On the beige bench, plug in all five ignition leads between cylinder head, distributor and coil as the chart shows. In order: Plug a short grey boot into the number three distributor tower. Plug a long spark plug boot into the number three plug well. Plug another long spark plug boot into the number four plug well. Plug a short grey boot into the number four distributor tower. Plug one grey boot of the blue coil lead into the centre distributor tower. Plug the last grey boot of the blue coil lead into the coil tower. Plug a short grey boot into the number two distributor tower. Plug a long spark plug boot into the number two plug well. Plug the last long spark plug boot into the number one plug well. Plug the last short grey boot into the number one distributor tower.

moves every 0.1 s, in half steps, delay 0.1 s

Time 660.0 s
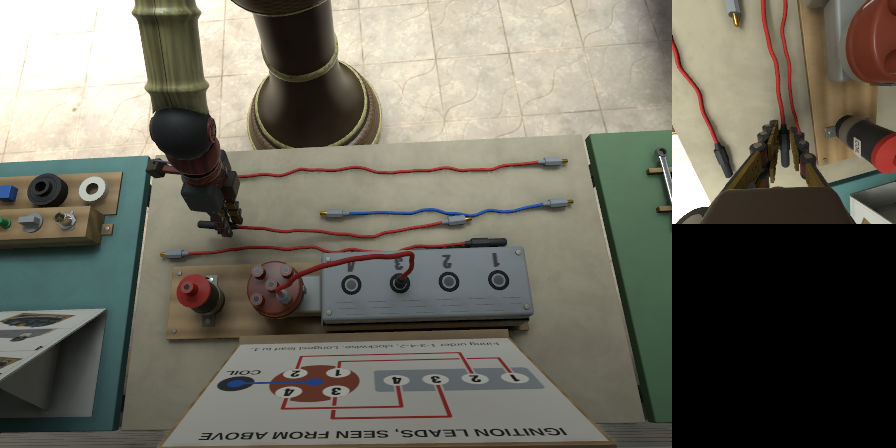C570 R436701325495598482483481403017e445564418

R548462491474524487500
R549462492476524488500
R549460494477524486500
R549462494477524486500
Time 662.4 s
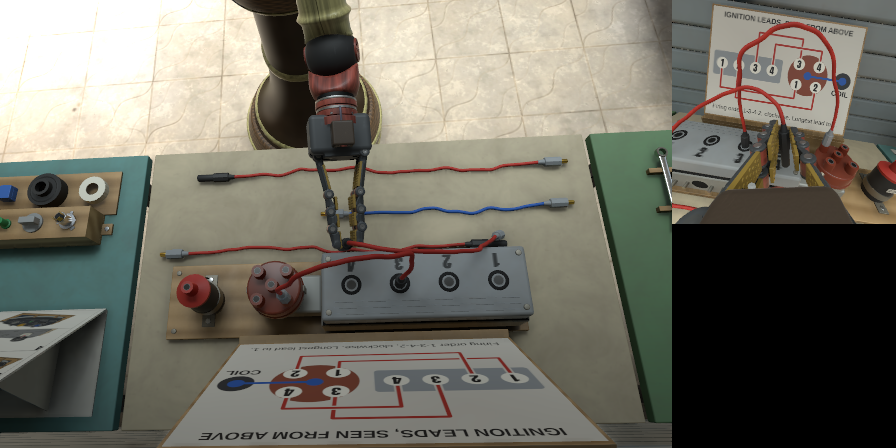C570 R492667304505526403401487492017e470570437

R502516467474508479500
R499520471480506483500
R499520473484504488500
R498512483
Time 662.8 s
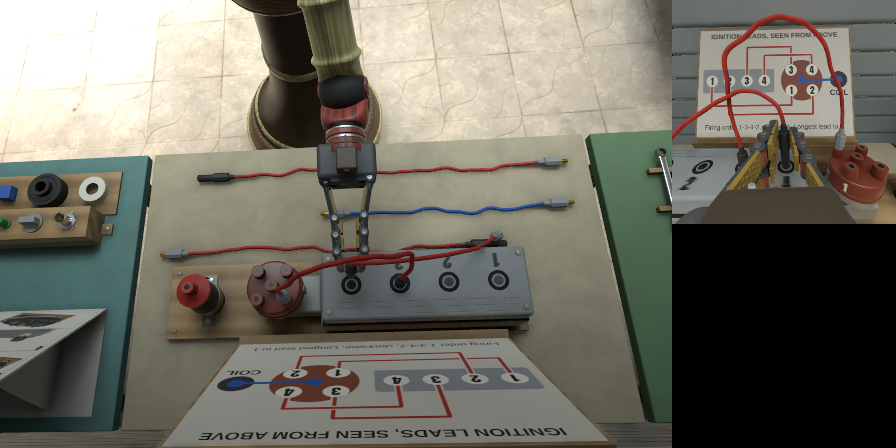C570 R492672297502510401400499498017e472585432

Re514494452
R497494503500500500500
Re513482456
hold
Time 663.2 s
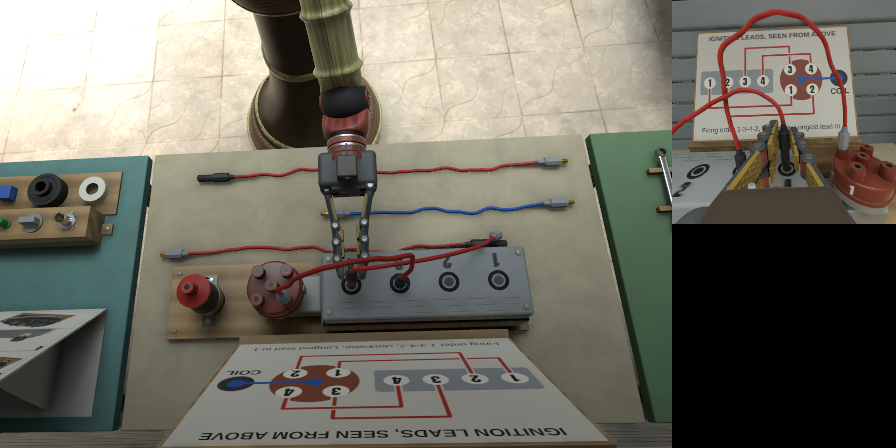C570 R492672297502509400400500498017e472586431

R498498500
hold
R494500500497500497500
R492504500495500497500
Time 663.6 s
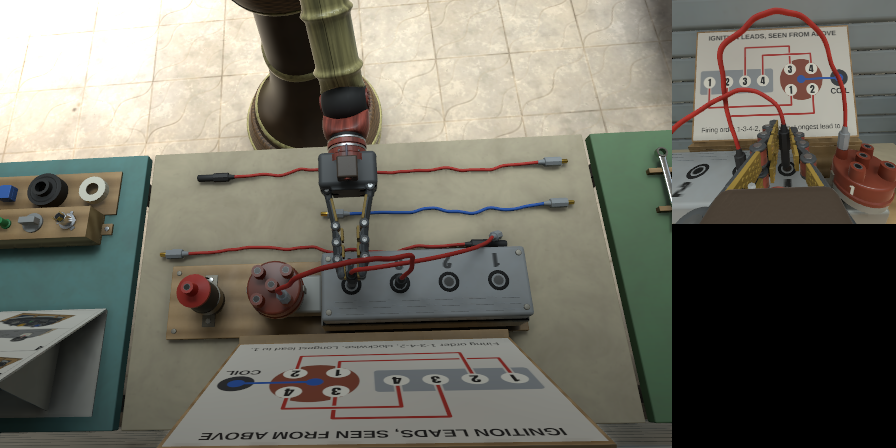C570 R492673296502508400400500498017e472587431

R494506500
R496504501
R498510501
R499516504
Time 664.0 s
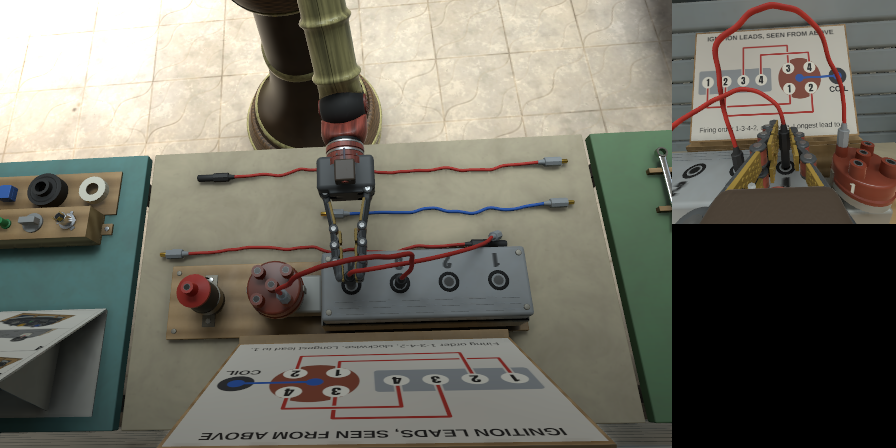C570 R492675296502507400400501498017e472590430

R497522503
R498530501
R498530501
R497538503
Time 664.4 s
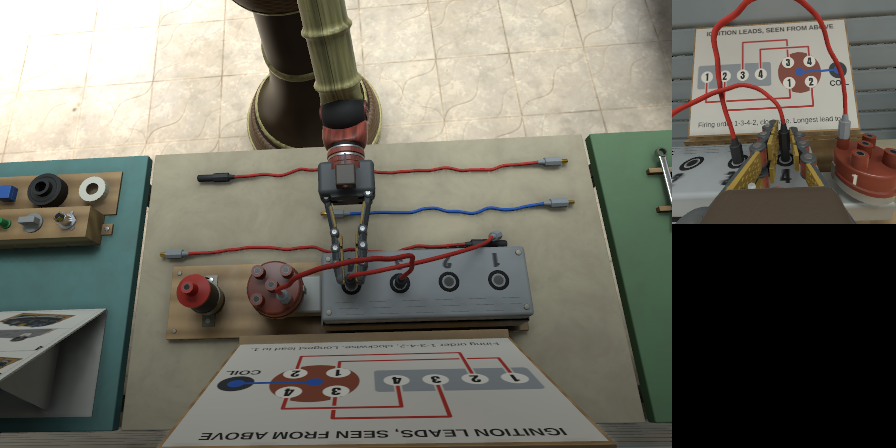C570 R492679296502506400400501498017e473593429

R497542503
R498540501
R497540503
R497534503
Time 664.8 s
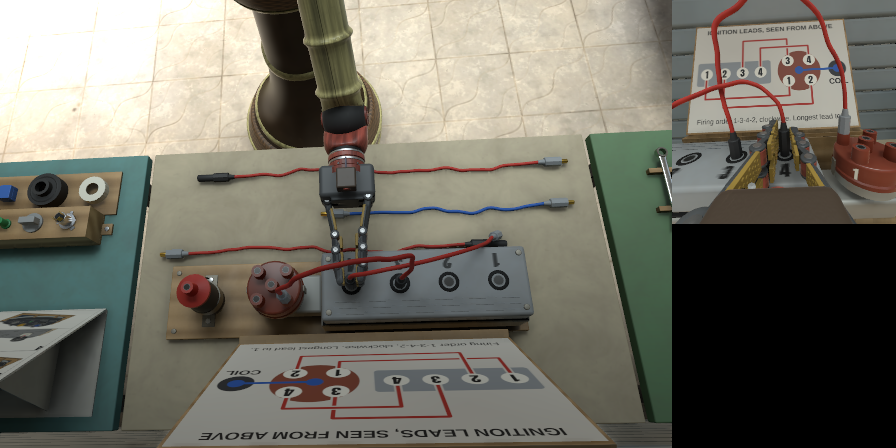C570 R492683296502505400400501498017e473599428

R497510505
R497498505
R497494505
R497490505
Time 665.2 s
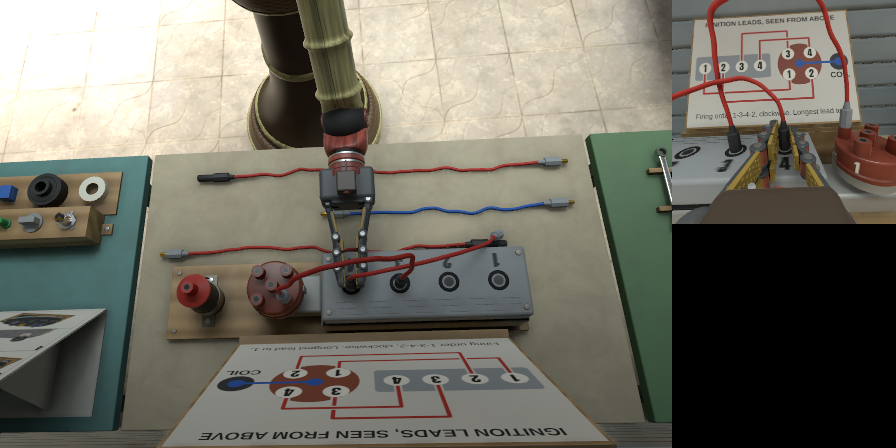C570 R492684296502506400400501498017e473597428

R497488505
hold
hold
R497488503500502500510
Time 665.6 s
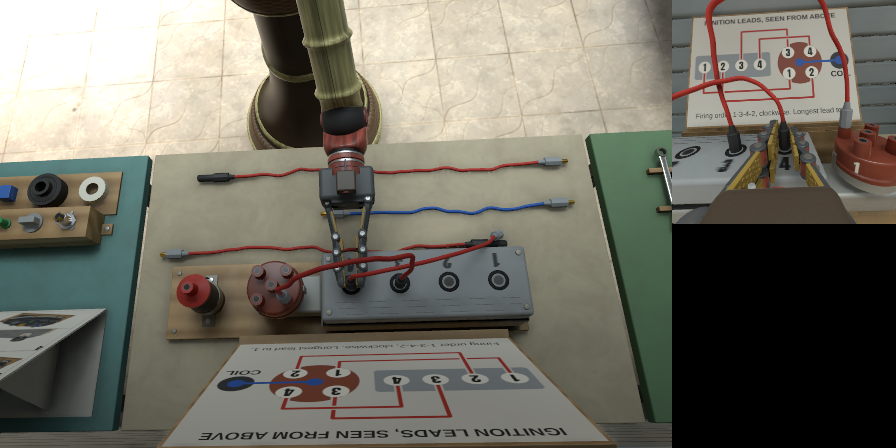C570 R492684296502507400400501498017e473596428

R497488503500500500507
R497488503498500500500
hold
hold
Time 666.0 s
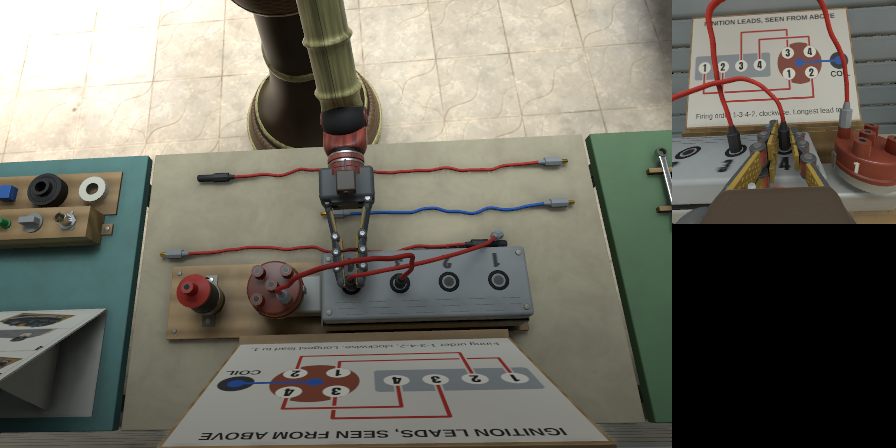C570 R492683296502506400400501498021e473596429

R499498504
R500500500
R500496500
R498492501
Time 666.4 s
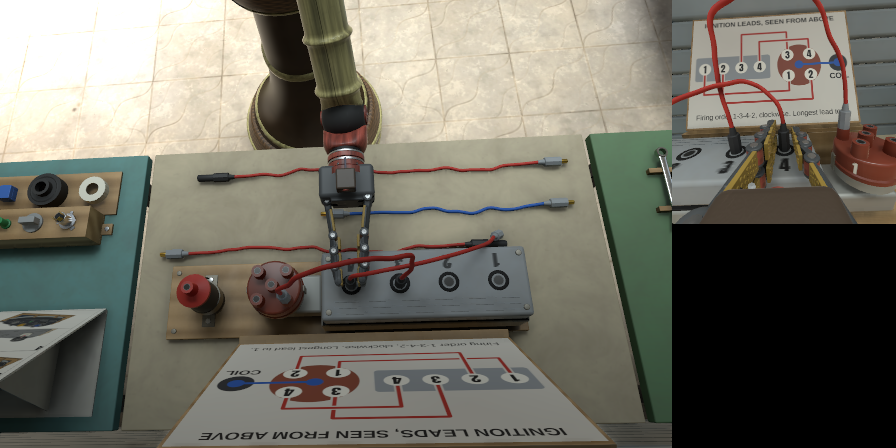C570 R492683296502506400400501498024e473596428

hold
hold
hold
hold
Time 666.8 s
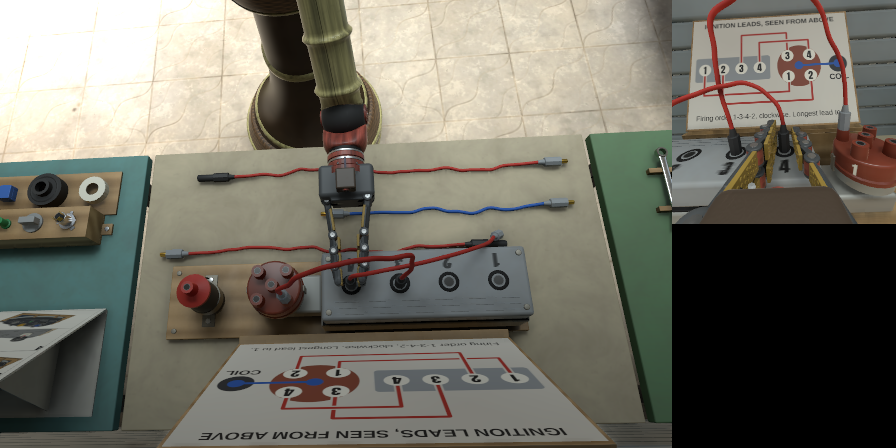C570 R492682296502506400400501498024e473596429

hold
hold
R498496501
R495496503
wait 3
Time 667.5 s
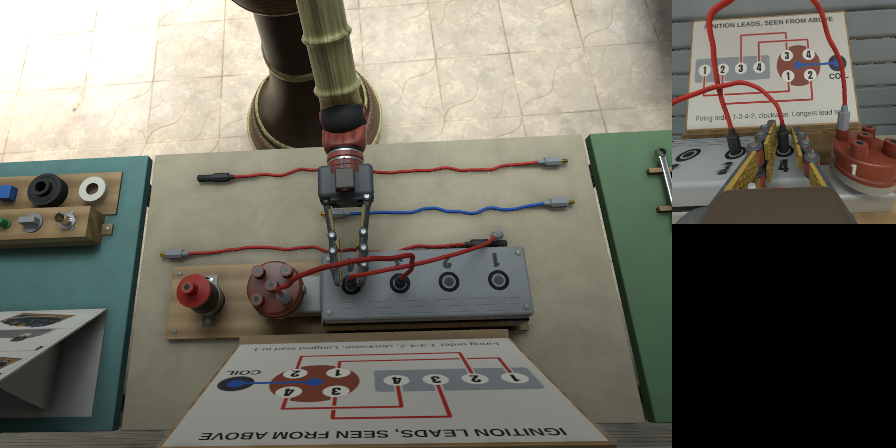C570 R491682296502506400400501498024e473596429

hold
R500496502
R500496502500500500476
R500496502
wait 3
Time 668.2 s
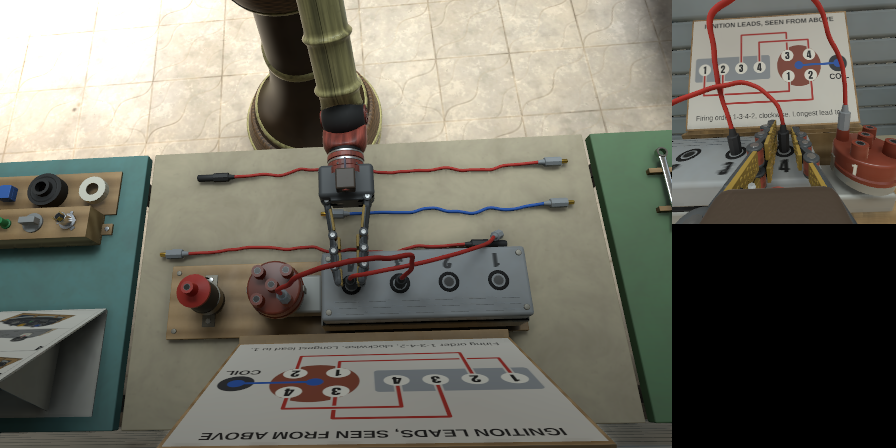C570 R492682296502506400400501498018e473596429

hold
hold
hold
hold
R498502501
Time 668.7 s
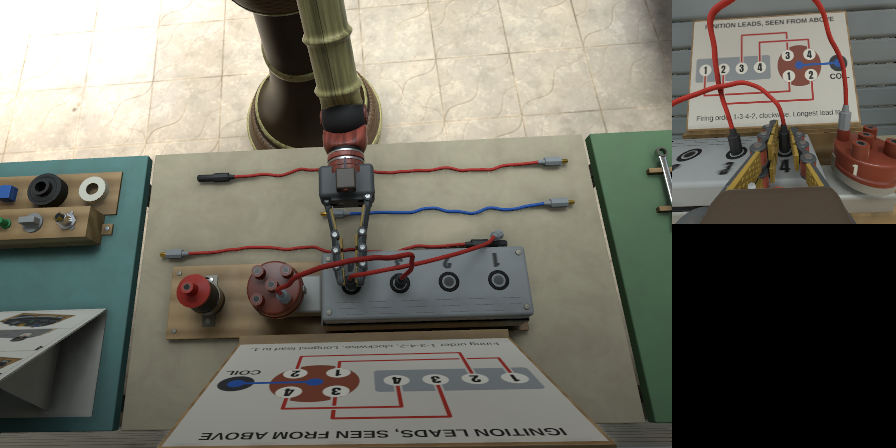C570 R492682296502506400400501498017e473596429

R498510501
R498516501
R498520501
R498518501
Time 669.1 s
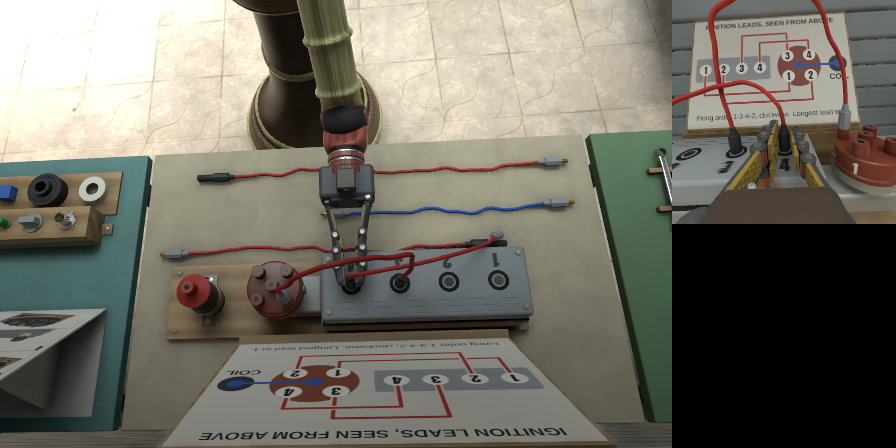C570 R492683296502505400400501498017e473598428

hold
R498508501
R496502501
R496496501
R498494501
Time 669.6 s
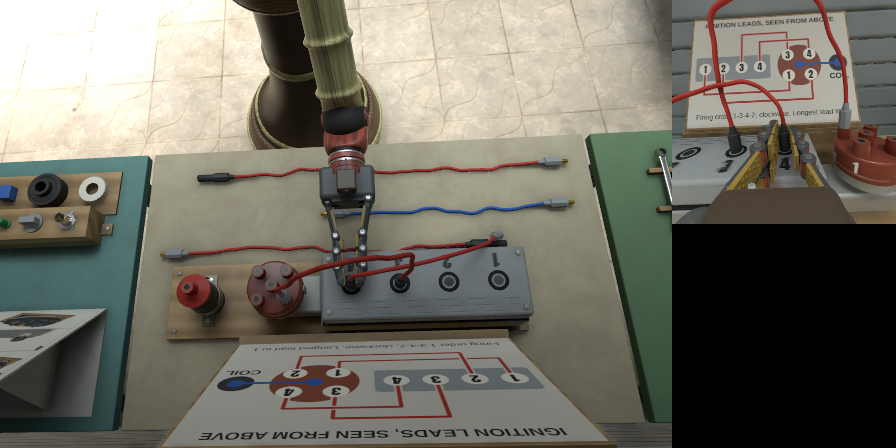C570 R492683296502506400400501498017e473597428

R497492503
hold
hold
R497494503
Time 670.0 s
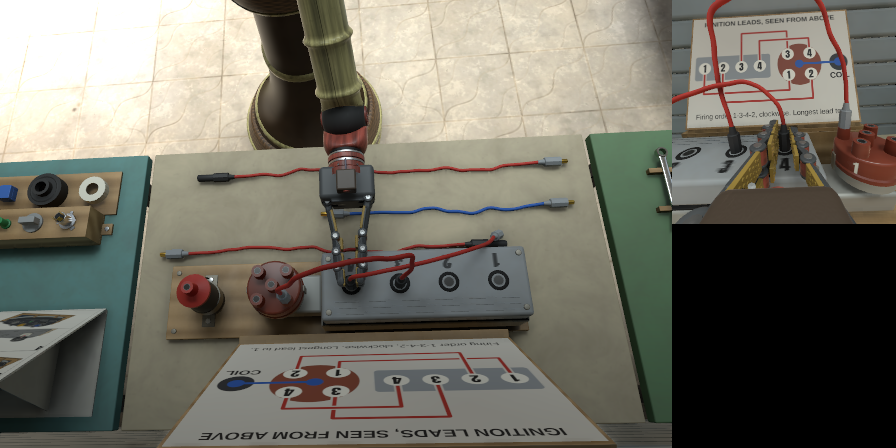C570 R492683296502506400400501498017e473596428

R497496503500500500510
hold
hold
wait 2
R498496501
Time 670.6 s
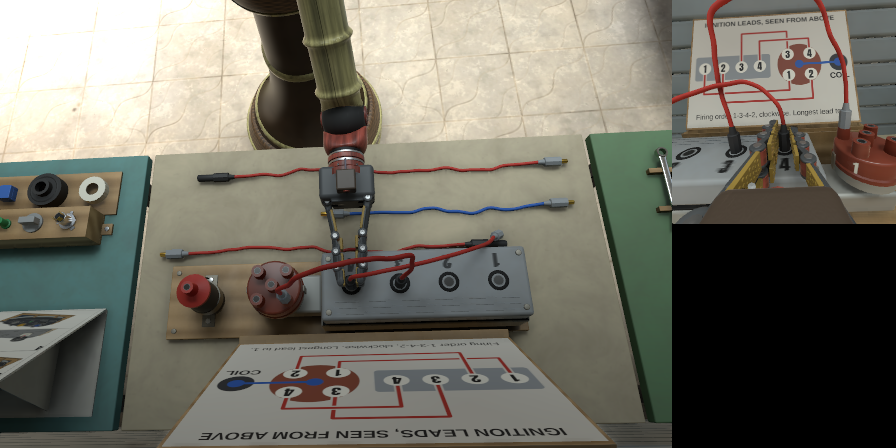C570 R492683296502506400400501498022e473596428

hold
hold
R499496506502500500507
R502490523506500501500
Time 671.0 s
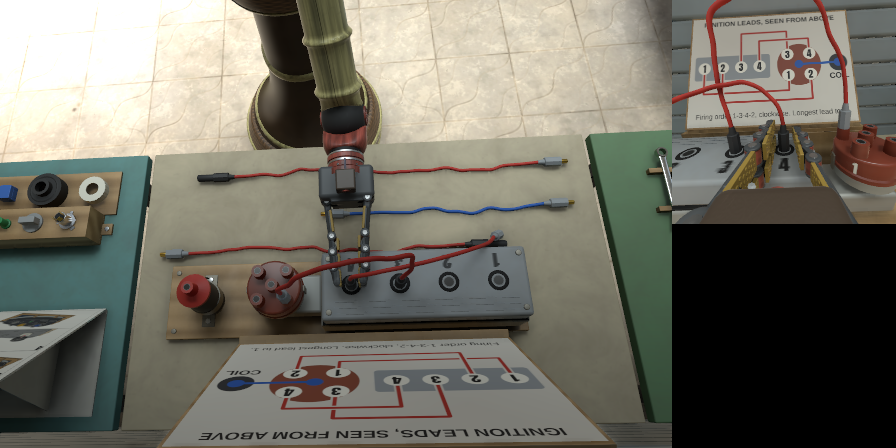C570 R491683296502507400400501498028e473596428

R508482543510498500500
R524464553516500496500
R544450556519502490500
R562444548519502488500
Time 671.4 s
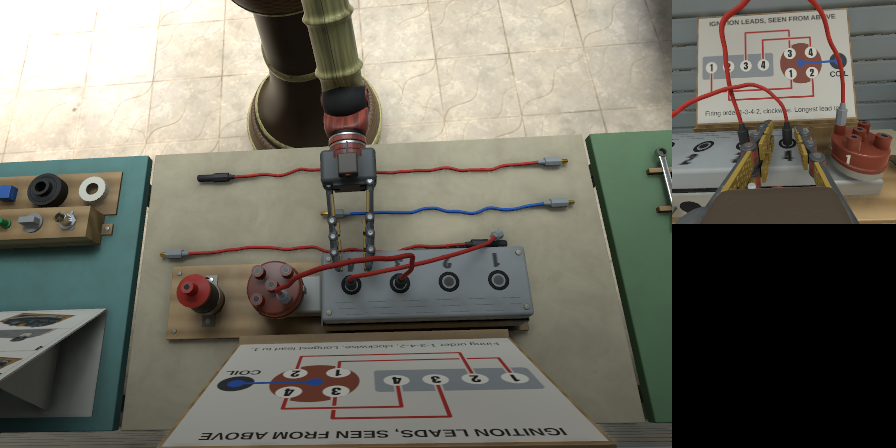C570 R495678305503516401400503498034e475581435

R574450543518502486500
R586458536516500485500
R590472535516500483500
R592490535518500484500
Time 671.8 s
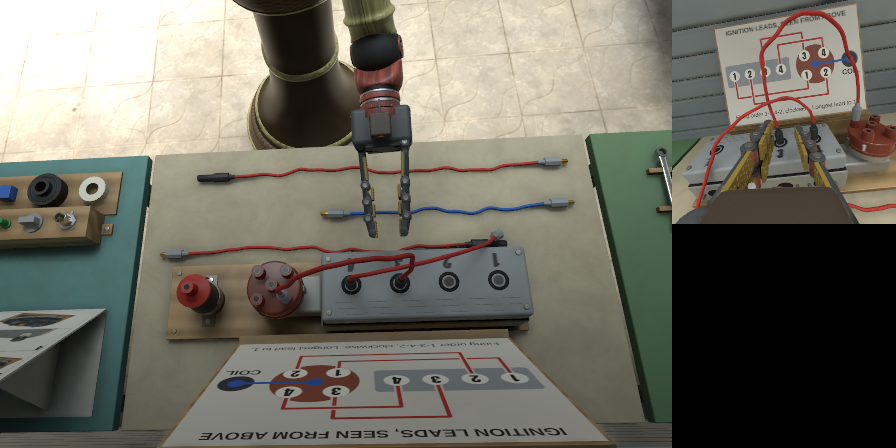C570 R510670313504527404401511499034e480570440

R592506537518500484500
R589524541518500484500
R583536539520502484500
R575550537520502484500
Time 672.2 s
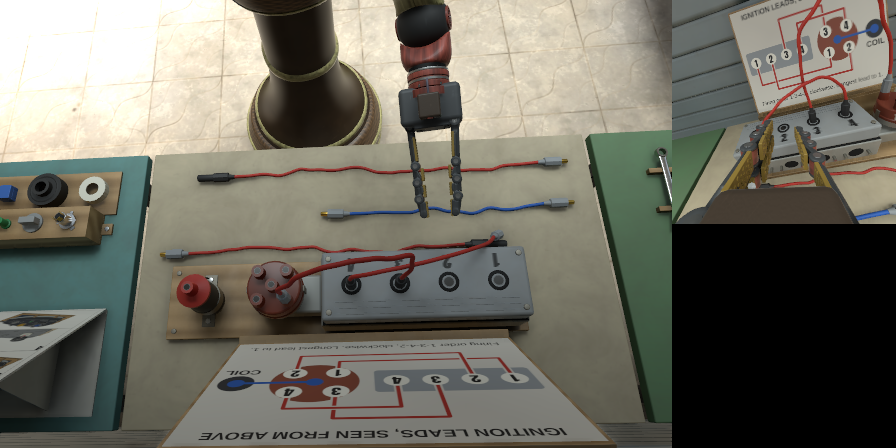C570 R532673322508540409403524503034e492565443

R570558534521504483500
R564568532523504483500
R559568527520506484500
R548570522518506484500
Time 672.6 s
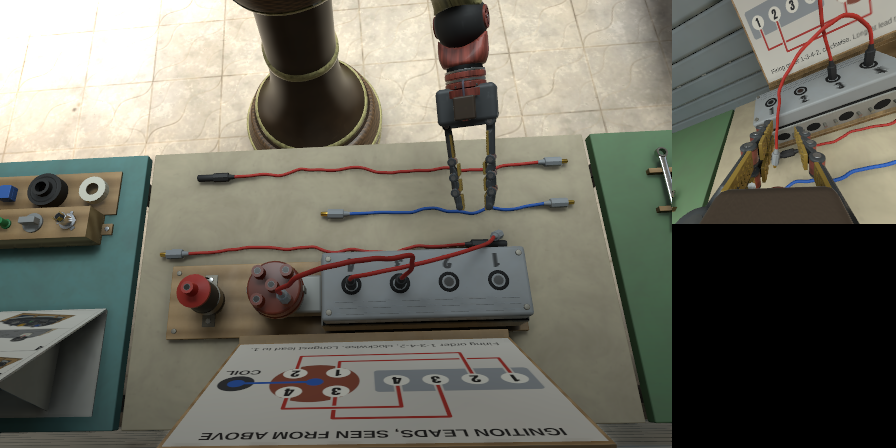C570 R548687329510553416407535511034e501571441

R540564514516506485500
R525548500511504488500
R515532491504502493500
R503514495
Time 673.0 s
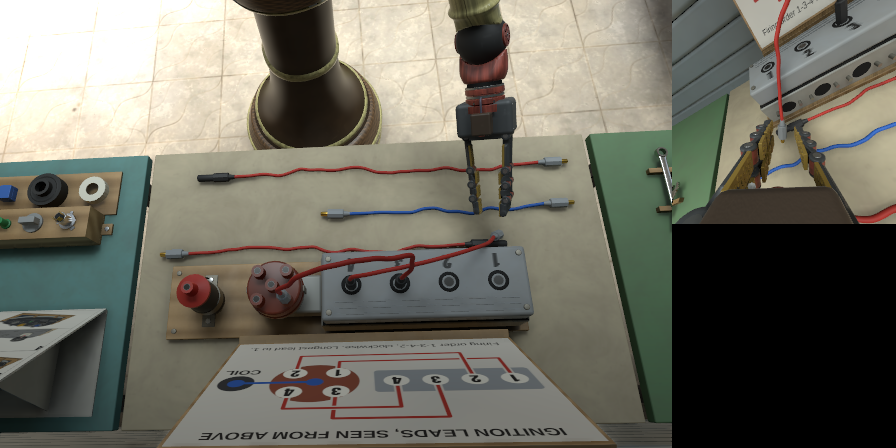C570 R556700331511561421411541519034e505579438

hold
hold
hold
hold
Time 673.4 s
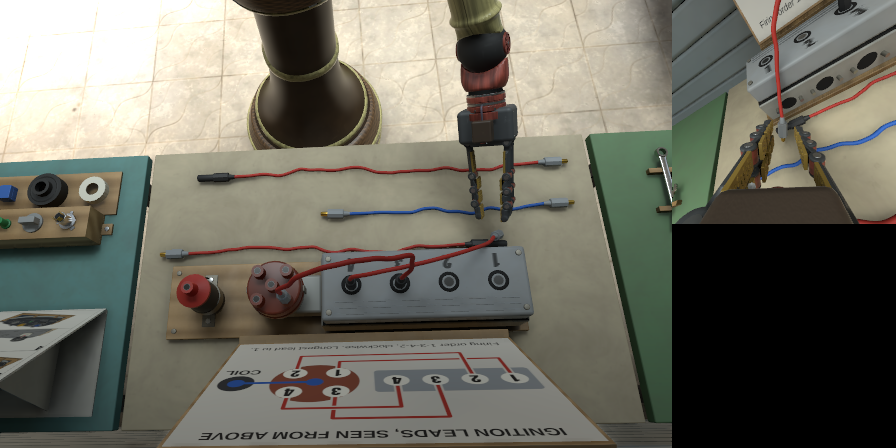C570 R557702330512560421411542519034e505580438

hold
R496498499
hold
R496496501
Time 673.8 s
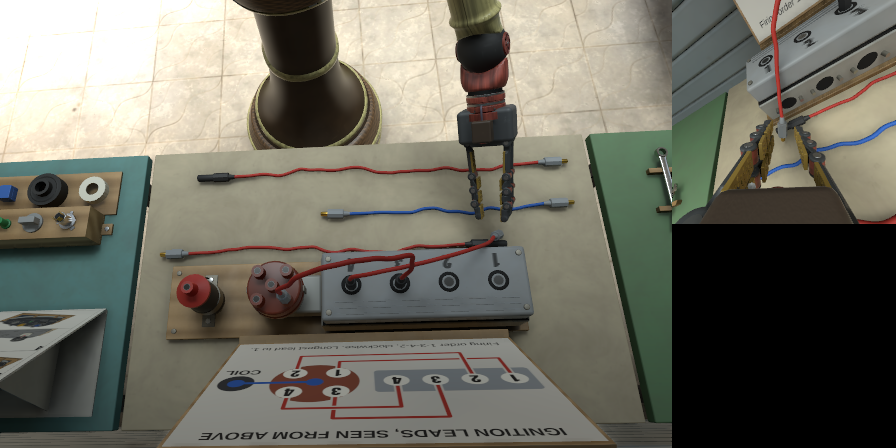C570 R557702330512560421411542519034e505580438

hold
hold
R500502490
R503510478500500498500
R505518470
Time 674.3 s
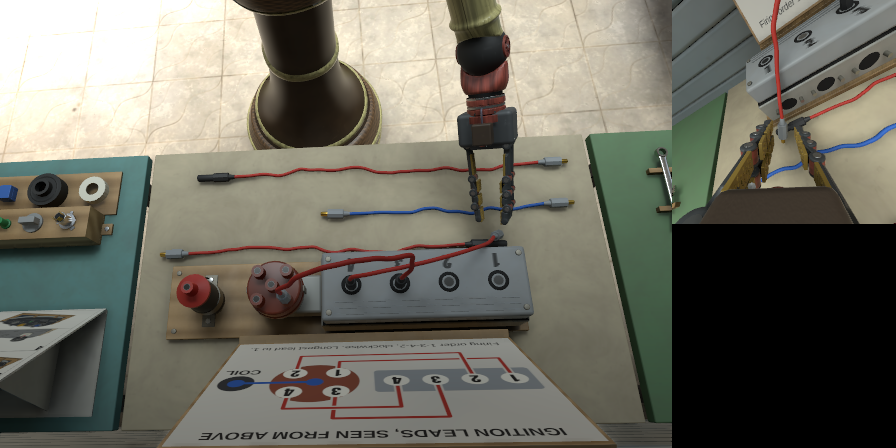C570 R557703327512560421411542519034e506582436

R504522468502500499500
R502516474
R500508484
R497502495
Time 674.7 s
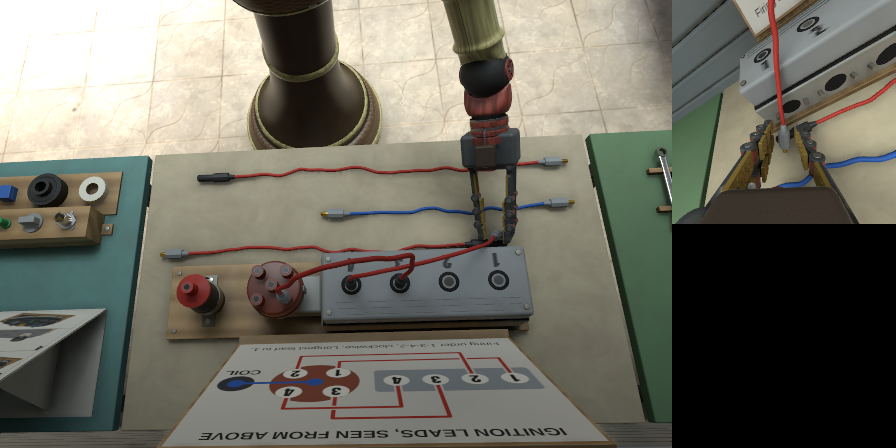C570 R558708321512561422412542520034e507588433

R498496500
hold
R498494501498500500466
hold
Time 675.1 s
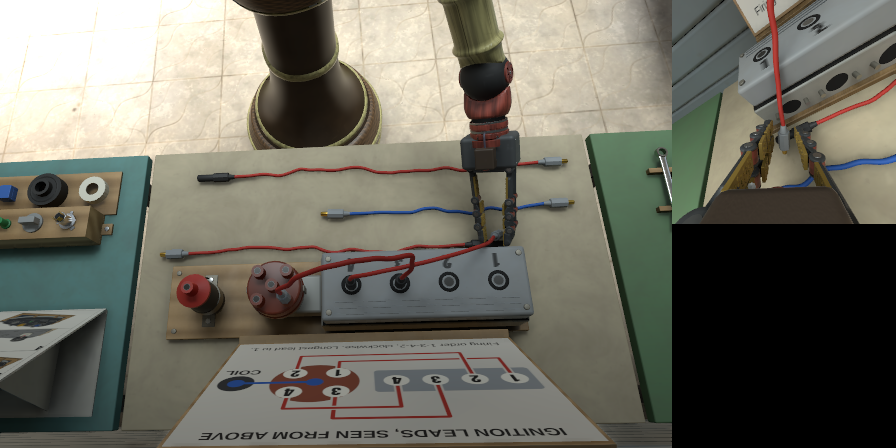C570 R558708321512561422412543519034e507588432

R498496501
hold
hold
hold
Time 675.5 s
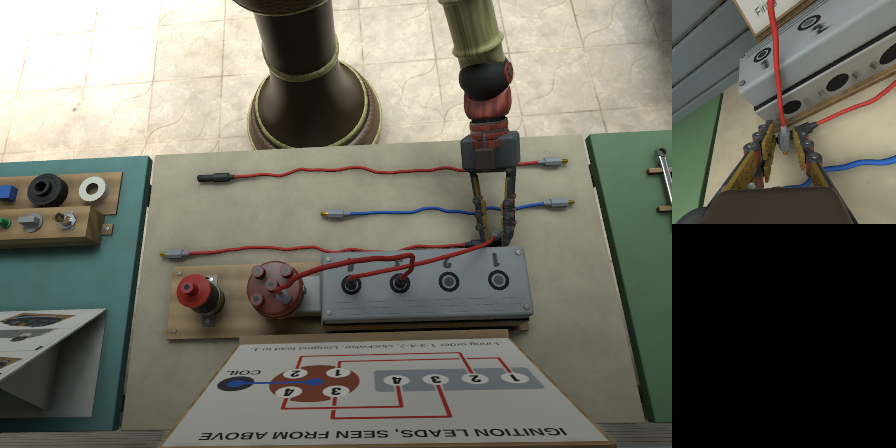C570 R559708321512561421412543519020e507589433

hold
hold
R495492503
R486478507501500502500
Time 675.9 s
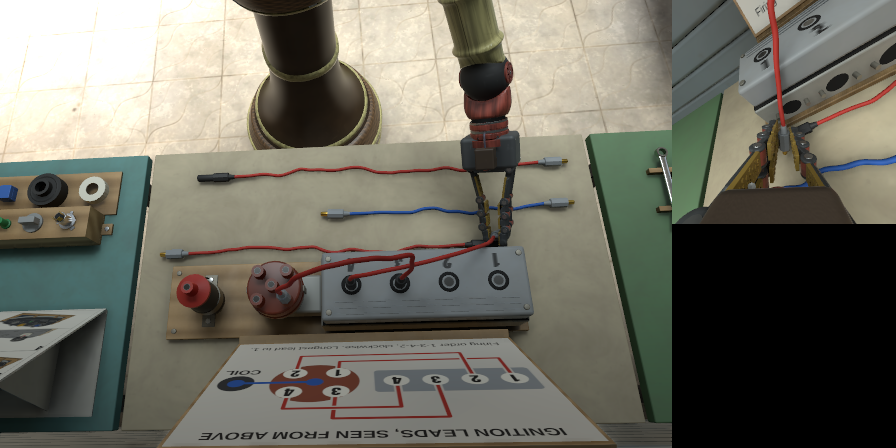C570 R558708321512561421412543519018e507588433

R470462513501500504500
R446454519502496509500
R421454526501494515500
R407454526500494518500
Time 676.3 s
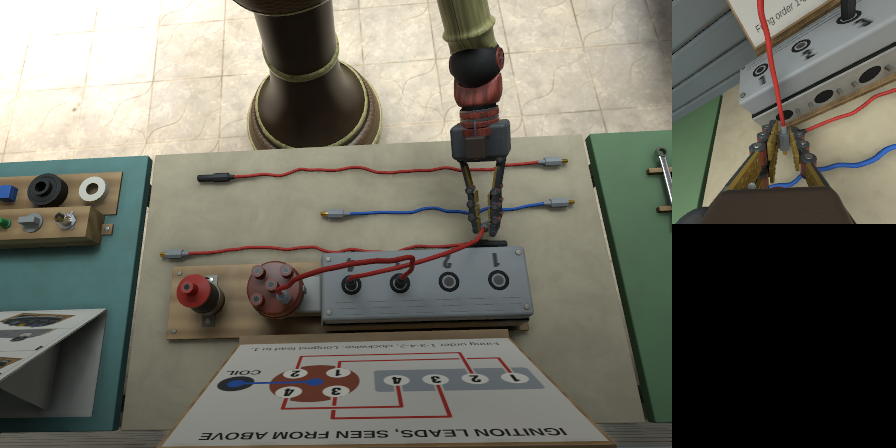C570 R548700324511562422408537517018e501577435

R402458523498494518500e455456514
R399462518498494518500
R398462514498496516500
R399460508497498514500
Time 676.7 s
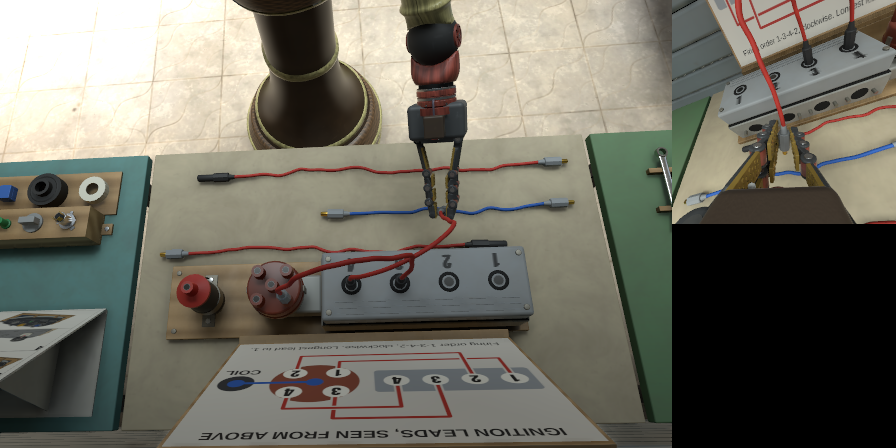C570 R527692328507561421404525511018e490566439

R398460504495498513500
R398460497493498513500
R397458493493498511500
R398458487493500511500
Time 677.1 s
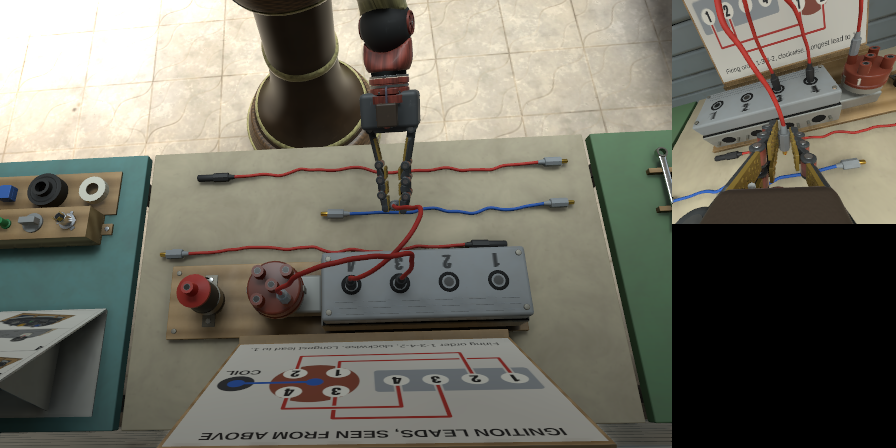C570 R506684328504558419402517508018e479559442

R402458482492500508500
R403460476490500508500
R404458470488500507500
R408458465486500507500
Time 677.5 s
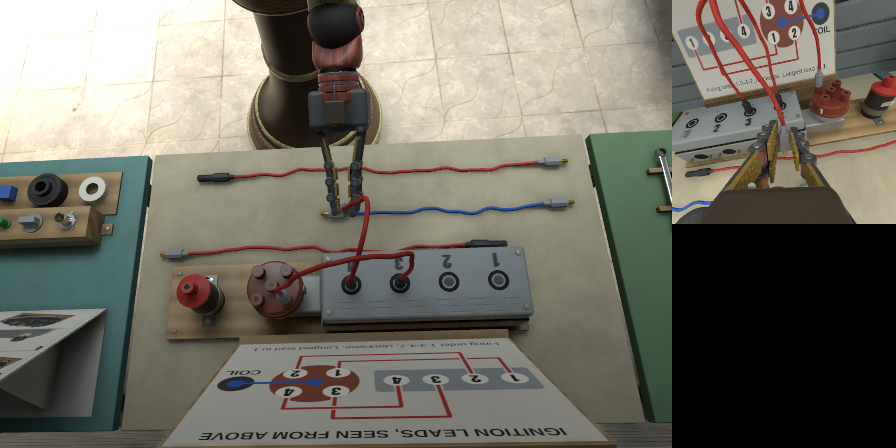C570 R488676323501554416401512506018e471556443

R409460459486500507500
R411464451484500508500
R416468442482498508500
R424476434482498508500
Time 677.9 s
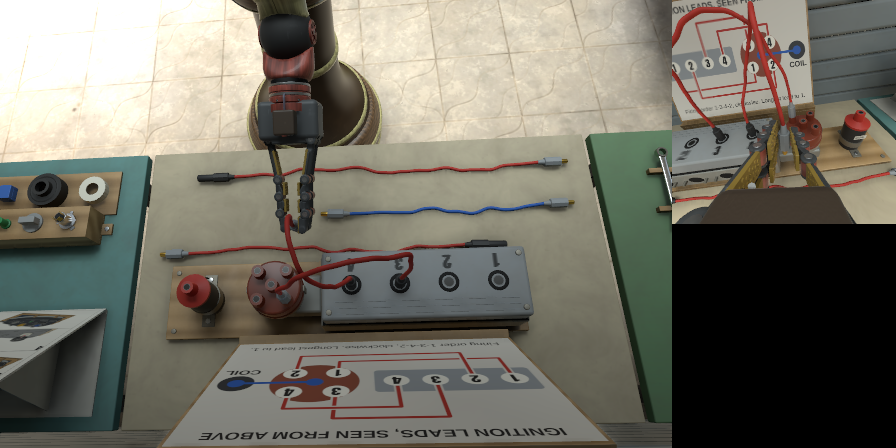C570 R466668311499542409400507504018e459558440

R431484429480496507500
R446498427480494507500
R460510428480494507500
R477518443484496504500
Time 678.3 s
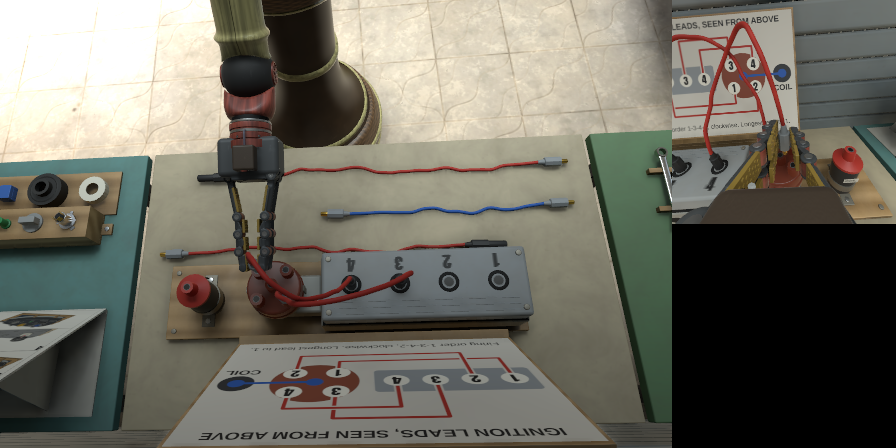C570 R454668294501529404400501499018e452570431

R493518461491498502500
R500508484496498501500
R502498499498500501500
hold
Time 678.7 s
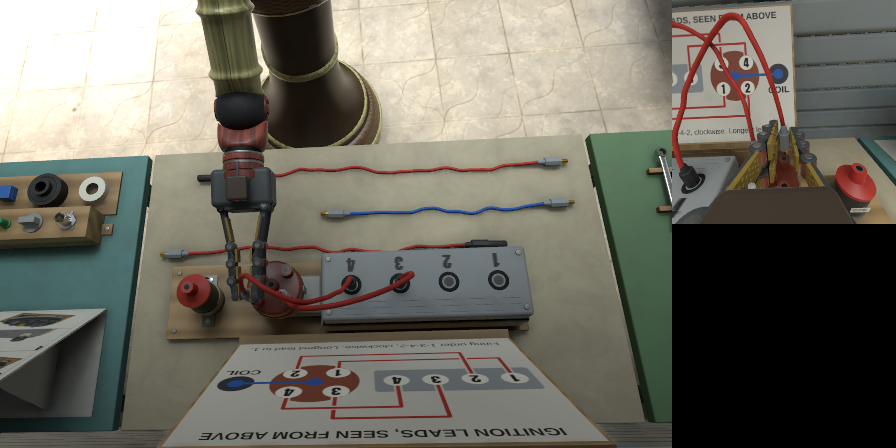C570 R453671289502524403400500498018e451576427

hold
hold
hold
R503496503
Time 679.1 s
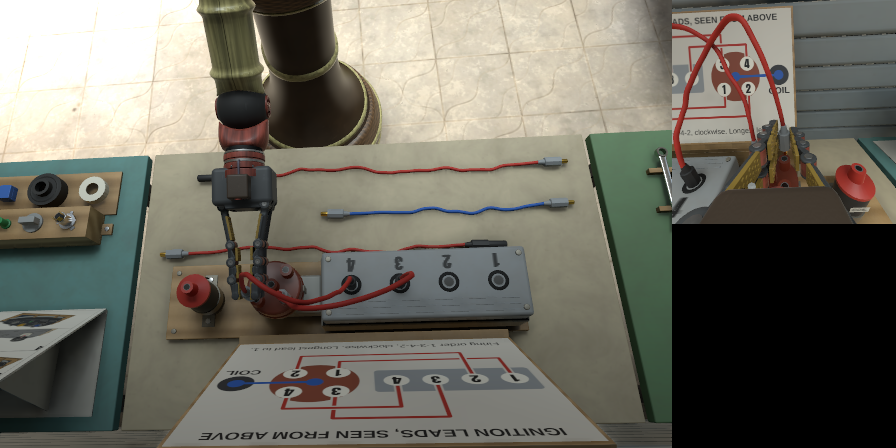C570 R453671289502524403400500498018e452576427

R505496503
hold
hold
hold
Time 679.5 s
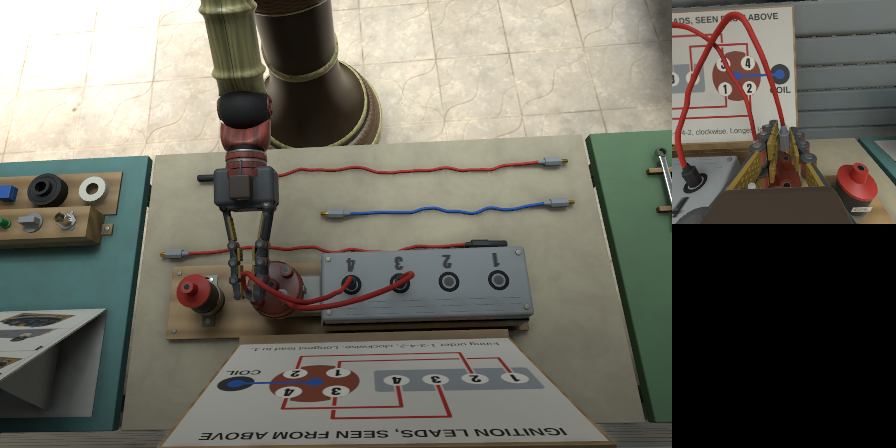C570 R454671289502524403400500498018e452576427

R500506502
R500514502502500500500
R500518502
R500514502
R501518504
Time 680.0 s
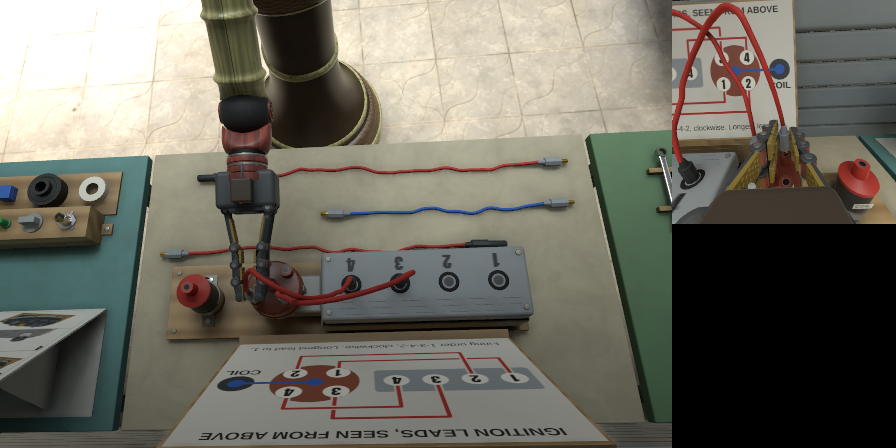C570 R453674288502525403400500498018e452579426

R501524504
R501526504
R501526504
R501526504
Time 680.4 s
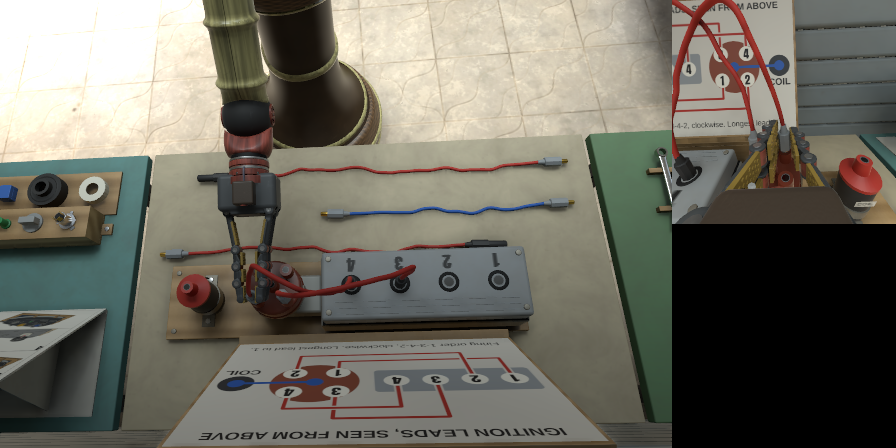C570 R453676288502523403400500498018e452582425

R501524504
R501518504
R501510504
R501504504
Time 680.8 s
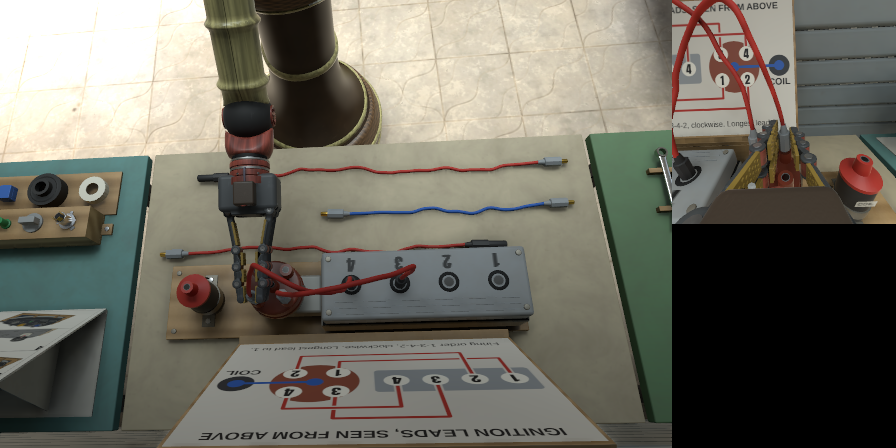C570 R453676288502524403400500498018e452582425

R501500504
hold
hold
R501488504
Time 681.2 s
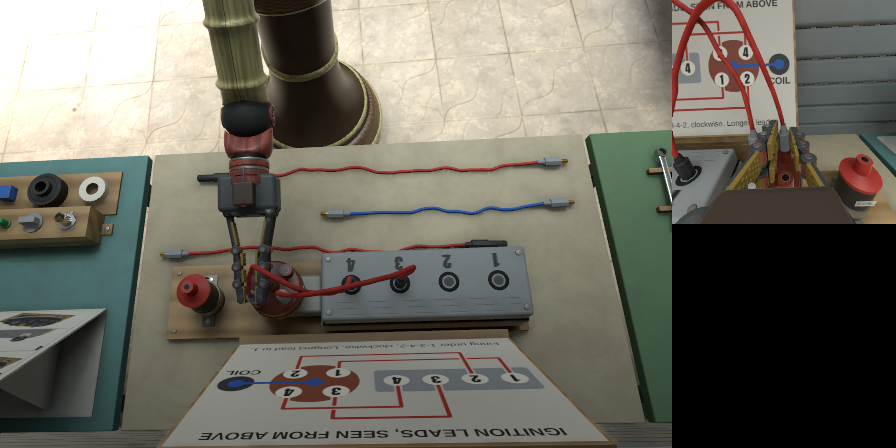C570 R453676288502525403400500498018e452581425

R501476504
R501464504
R501456504
R500472506
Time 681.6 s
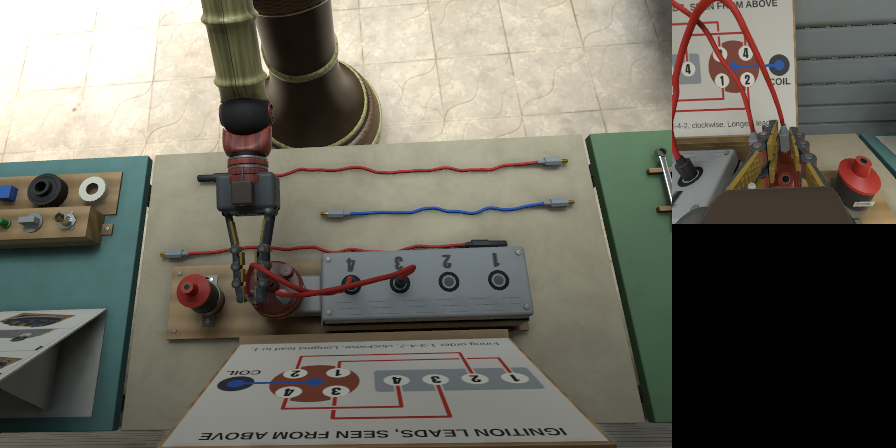C570 R453672288502525403400500498018e452576427

R501492504
hold
hold
hold
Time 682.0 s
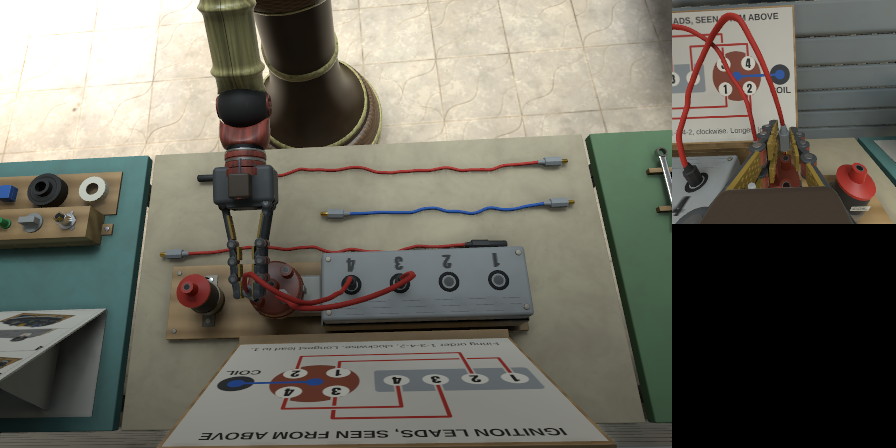C570 R454671289502525403400500498018e452576427

hold
hold
R500504502498500500500
R500516500499500498500
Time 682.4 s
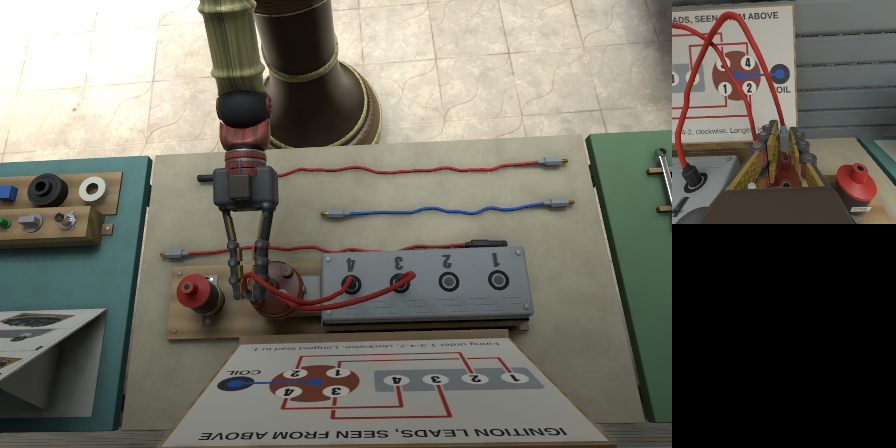C570 R453671289502525403400500498018e452576427

R500522502
R500518502
R501518504
R501520504
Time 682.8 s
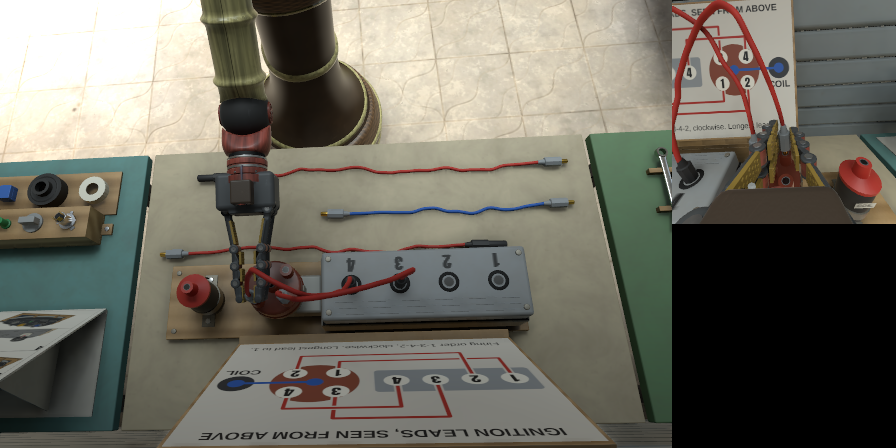C570 R453675288502524403400501498018e452580425

R501528504
R501532504
R501532504
R501528504
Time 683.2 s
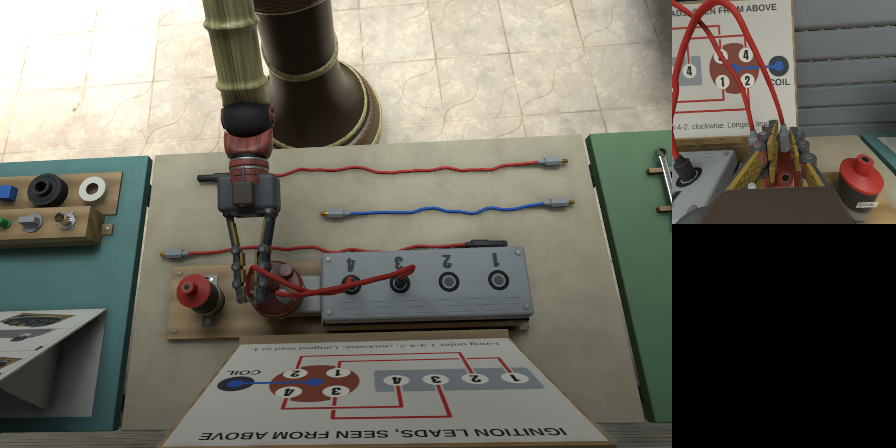C570 R453676288502522402400501498018e452583424

R501520504
R501510504
R501504504
R500500506
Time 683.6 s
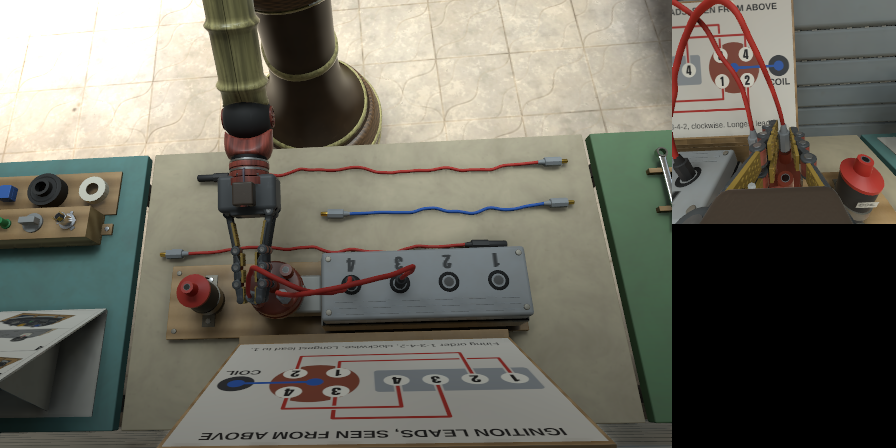C570 R453676288502523403400501498017e452581425

hold
hold
R501504504504500499500
R500510502506500500500
